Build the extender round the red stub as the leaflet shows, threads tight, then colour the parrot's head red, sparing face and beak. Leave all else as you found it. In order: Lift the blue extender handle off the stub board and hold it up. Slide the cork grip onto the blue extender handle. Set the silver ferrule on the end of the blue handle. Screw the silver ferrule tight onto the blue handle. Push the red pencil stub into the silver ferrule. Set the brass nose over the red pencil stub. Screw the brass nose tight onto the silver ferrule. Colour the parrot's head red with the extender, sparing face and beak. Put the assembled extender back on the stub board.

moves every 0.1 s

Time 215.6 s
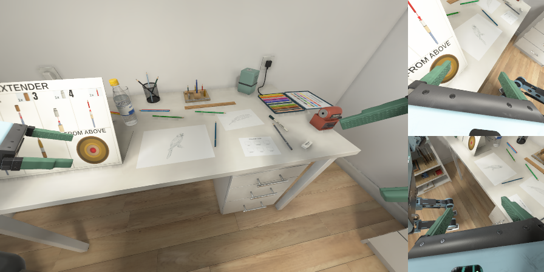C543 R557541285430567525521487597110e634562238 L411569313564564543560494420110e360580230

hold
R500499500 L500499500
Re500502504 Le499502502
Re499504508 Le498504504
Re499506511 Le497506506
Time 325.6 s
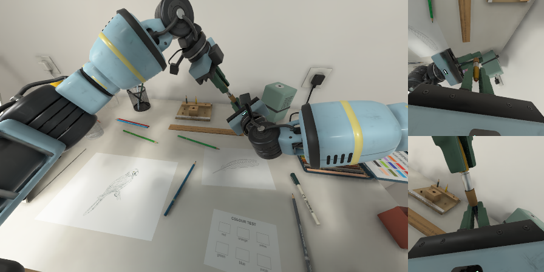C543 R528562364484507598575436517010e597522277 L518546356562577515530459586014e430538304

L500500501536544509500
L500500501536544508500
R499499499 L500500501536544508500
L500500501536544508500
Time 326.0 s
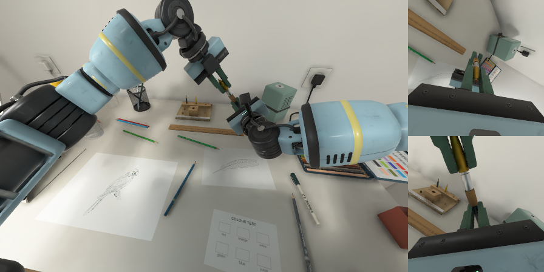C543 R528562364484507598575436517010e597522277 L518546356562577515575436519014e430538304

L501500501536545509500
L501500501536544509500
L501500500536544508500
L501500500536545508500
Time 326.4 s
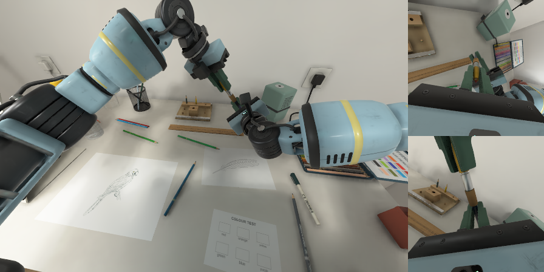C543 R529562364484507598575436517010e597522277 L518546356561577515567459438014e430538304

L501500500536545508500
L501500500535545508500
L501500500535545508500
L502500500535544508500
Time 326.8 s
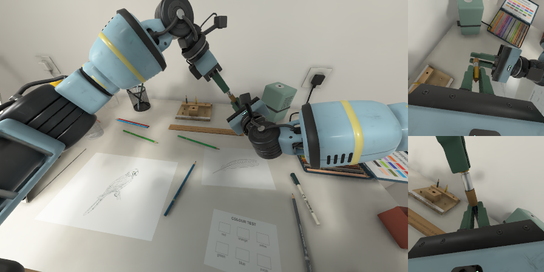C543 R529562364484507598575436517010e597522277 L518546356562577515511511401014e430538304

L502500500536545509500
L501500500536545509500
L501500499535545508500
L501500499535544508500
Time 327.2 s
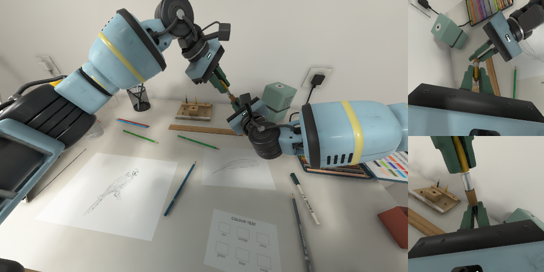C543 R528562363483506598575436517010e597522277 L518546356562577515447555436014e430538304

L502500499535544509500
L502500500535545509500
L501501500535545509500
L501501500535545509500
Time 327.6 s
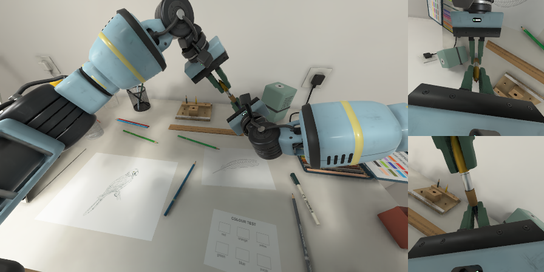C543 R528562363483506598575436517010e597522277 L518546356562577516421560515014e430538304

L501500499536545509500
L501500499528535507500
L501501500513517503500
hold
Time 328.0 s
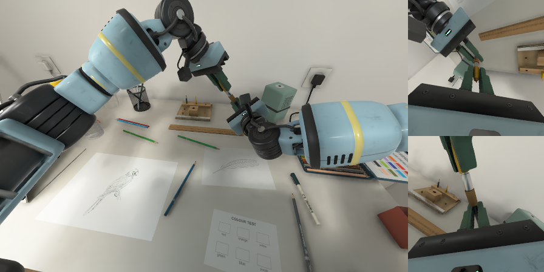C543 R528562363483506598575436517010e597522277 L518546356562577515438536570014e430538304

hold
hold
L500501499500500500510
L500501499500500500508
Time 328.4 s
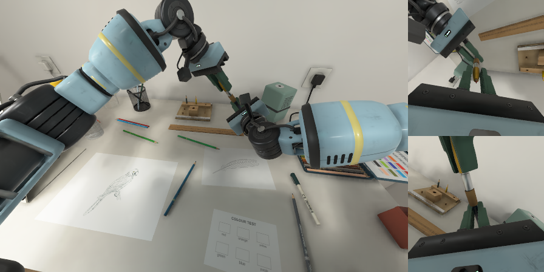C543 R528562363483506598575436517010e597522277 L518547356562577515438536570024e430538304

hold
L500499501
L500499501492489498500
L500500500478472494500
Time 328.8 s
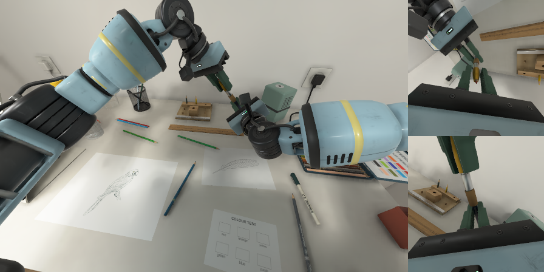C543 R528562363483506598575436517010e597522277 L518546356562577516431543559022e430538304

L500500500468460492500
L500500500464456491500
L500499500464455491500
L500500500465455491500
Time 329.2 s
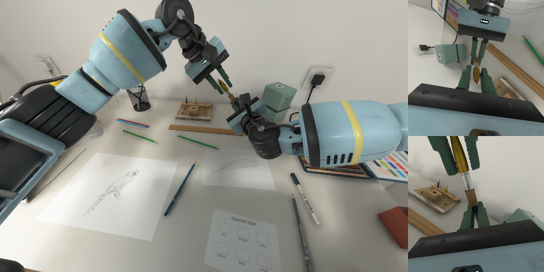C543 R528562363483506598575436517010e597522277 L518546356562577515426564477022e430538304

L500500500465455491500
L500500500465456491500
L500500500465456491500
L500499499464455491500
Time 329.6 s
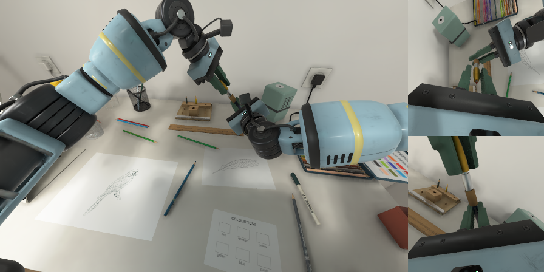C543 R528562363483506598575436517010e597522277 L518546356562577515473539412022e430538304

L500500500465456491500
L500500500465455491500
L500500500464455491500
L500499500465456491500
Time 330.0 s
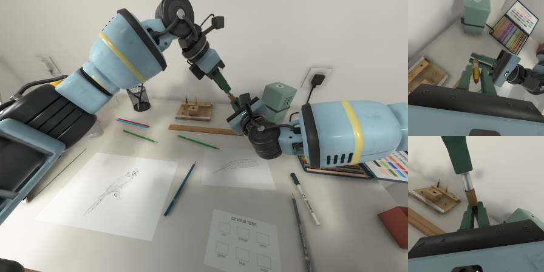C543 R528562363483506598575436517010e597522277 L518546356562577515539486409022e430538304

L500500500465456491500
L500500500465455491500
L500500500465455491500
L500500500464455491500
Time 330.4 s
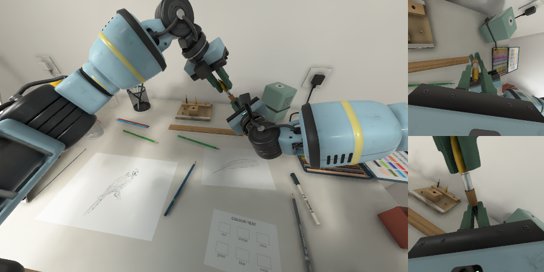C543 R528562363483506598575436517010e597522277 L518546356562577515577444471022e430538304

L500500500464455491500
L500500500465456491500
L500500500465456491500
L500500500465455491500
